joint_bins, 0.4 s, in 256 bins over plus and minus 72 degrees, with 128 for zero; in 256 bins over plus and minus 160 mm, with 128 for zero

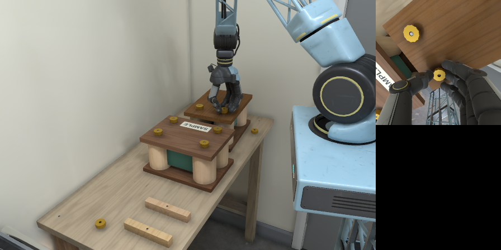R joints 28 39 -29 117 35 34 54, 416 -453 183, 0 1 -100, -72 -69 -1, 27, tips 0 -23 176, 30 16 177, 0 27 179, -30 17 177. Torso joints 623. Base. Camera 245 782 754, 22 -86 -47, -97 -24 -3

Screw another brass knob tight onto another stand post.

115 134 110 128 147 135 190 20 128 128 128 128 128 128 128 128 128 128 128 128 128 128 128 128
